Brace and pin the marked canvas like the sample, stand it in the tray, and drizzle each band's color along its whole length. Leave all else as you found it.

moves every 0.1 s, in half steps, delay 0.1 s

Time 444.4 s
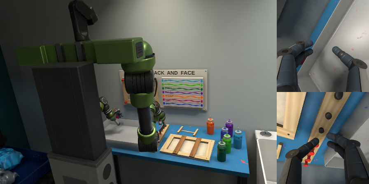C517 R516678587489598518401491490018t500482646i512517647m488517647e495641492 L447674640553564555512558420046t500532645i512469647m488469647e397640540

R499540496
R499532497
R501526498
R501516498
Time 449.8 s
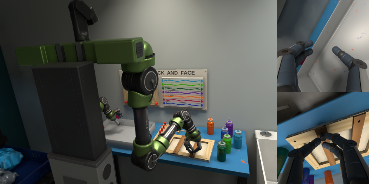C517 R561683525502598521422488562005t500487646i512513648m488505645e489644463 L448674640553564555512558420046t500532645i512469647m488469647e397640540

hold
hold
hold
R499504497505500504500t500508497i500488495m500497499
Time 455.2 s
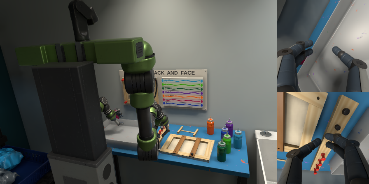C517 R515676572491598515400492494003t500491642i512511644m488511644e494643480 L448674640553564555512558420046t500532645i512469647m488469647e397640540

R467518536
R487514515
Ri500501500
hold
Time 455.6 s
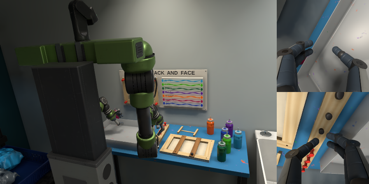C517 R511678577489598517401491489018t500482645i512517647m488517647e493643482 L448674640553564555512558420046t500532645i512469647m488469647e397640540

R501500498502500501500
hold
hold
R501514496
R501528496
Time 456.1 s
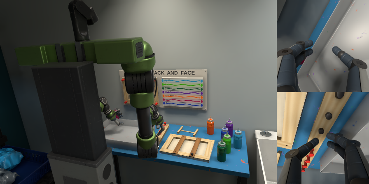C517 R511678577489598518401491489018t500482645i512517647m488517647e493643482 L448674640553564555512558420046t500532645i512469647m488469647e397640540

R502540494
R502540494t500504500i500496500m500496500
R501528496t500505500i500495500m500495500
Ri500495500m500495500
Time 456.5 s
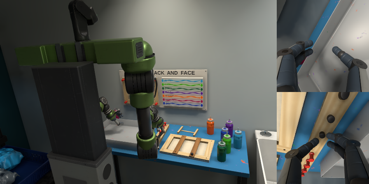C517 R511685577489598517401491489015t500483645i512516647m488516647e493643480 L448674640553564555512558420046t500532645i512469647m488469647e397640540

R501504498t500505500i500495500m500495500
Rt500499500i500499500m500495500
Rt500499500m500495500
Ri500500499m500494500
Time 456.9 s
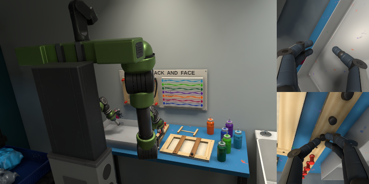C517 R511685577489598518401491489009t500486646i512513647m488510647e493643480 L448674640553564555512558420046t500532645i512469647m488469647e397640540

Rt500502499i500497499m500499499
R499502497t500505498i500495498m500498498
Rt500505499
hold
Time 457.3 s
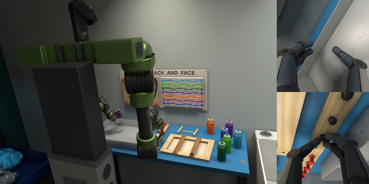C517 R511685577489598518401491489006t500487645i512513647m488506646e493643480 L448674640553564555512558420046t500532645i512469647m488469647e397640540

Rt500503499i500495499
R499500497
R499490497
R499476497
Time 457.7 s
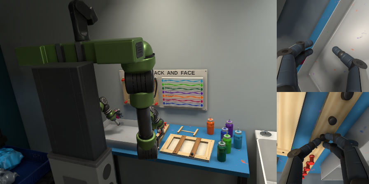C517 R511685577489598518401491489005t500487645i512513647m488505645e493643480 L448674640553564555512558420046t500532645i512469647m488469647e397640540

R503450499m500501501
R511432497500502500500t500502500
R555440493499514502500
R605460486499528502500
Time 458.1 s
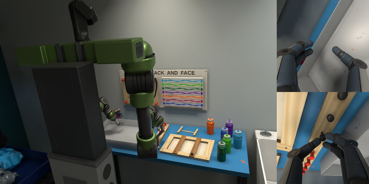C517 R512677577489598518401491490006t500487645i512513647m488506646e494643482 L448674640553564555512558420046t500532645i512469647m488469647e397640540

R647484482499538502500
R662494479499542502500
R666496480500542500500
R667498478500544500500
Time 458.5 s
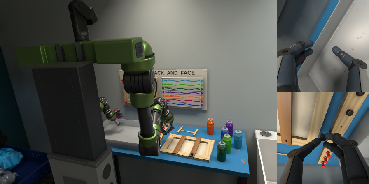C517 R535674574491598519401489511006t500486646i512513647m488507646e499642487 L448674640553564555512558420046t500532645i512469647m488469647e397640540

R667496478500544500500
R667496478500544500500t500503499
R664496479500542500500t500504498m500499499
R653498482500540500500i500495498
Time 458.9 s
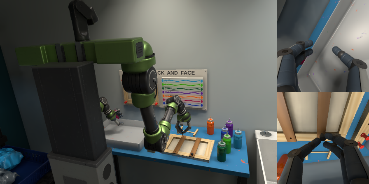C517 R563674571495598521407488535006t500486646i512513647m488507646e509639494 L448674640553564555512558420046t500532645i512469647m488469647e397640540

R616508485500530500500
R575518489500520500500i500494498m500499500
R534518492
R511510497t500502500i500495499m500500501
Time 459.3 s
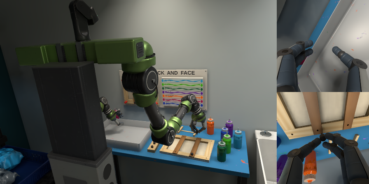C517 R583676569498598521414487550005t500487645i512513647m488505645e517635499 L448674640553564555512558420046t500532645i512469647m488469647e397640540

R501502498499502497500
Ri500495498
Rt500503499
hold
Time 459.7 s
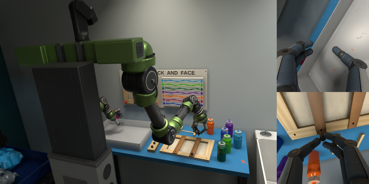C517 R583677569499598521415488551006t500486646i512513647m488506646e517635499 L448674640553564555512558420046t500532645i512469647m488469647e397640540

R498504499
R498516499
R498526499
R498528499
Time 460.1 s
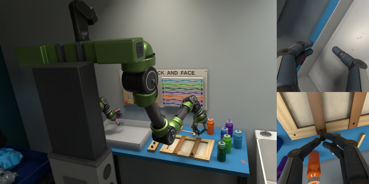C517 R583678569499598521415488551006t500487645i512513647m488506646e517635499 L448674640553564555512558420046t500532645i512469647m488469647e397640540

R500524500
R498520499
R500514500
hold
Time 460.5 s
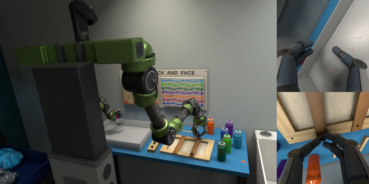C517 R583683569499598521415488551006t500487645i512513647m488506646e516636498 L448674640553564555512558420046t500532645i512469647m488469647e397640540

hold
hold
R499502496505500504500t500504498i500494498m500499499
R500506494508500509500t500511495i500489496m500494497
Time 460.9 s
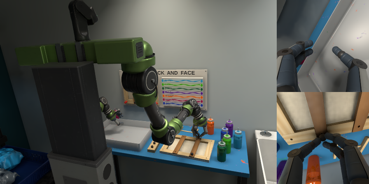C517 R583683569499598521415488551005t500487645i512513647m488506646e516636498 L448674640553564555512558420046t500532645i512469647m488469647e397640540

R501514490513500513500t500518491i500483493m500488494
R501522490512500514500t500524487i500476489m500484491
R499526489513500513500t500521488i500475488
R499524491511502512500t500519490i500473487m500490494
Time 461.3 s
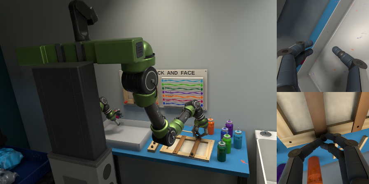C517 R584685568493596527416479550000t500492642i512515647m488498642e517636496 L448674640553564555512559420046t500532645i512469647m488469647e397640540

R498522493t500517491i500472486m500491495
Rt500516492i500471486
hold
hold
